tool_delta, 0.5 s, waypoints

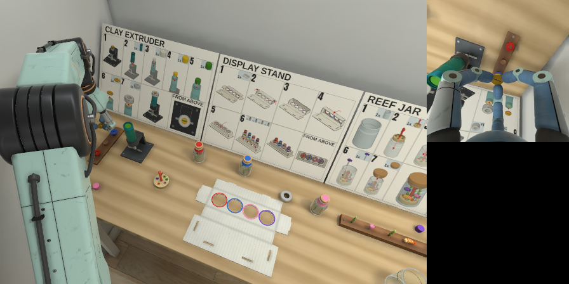R -321 643 554, 1 100 0, -85 0 53, 18, tips 0 -18 132, 14 8 132, -14 8 132. Base. Camera 755, 3 79 61, 100 -4 0

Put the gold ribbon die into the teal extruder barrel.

R468423452500501484485t500502498i495497497m504498498
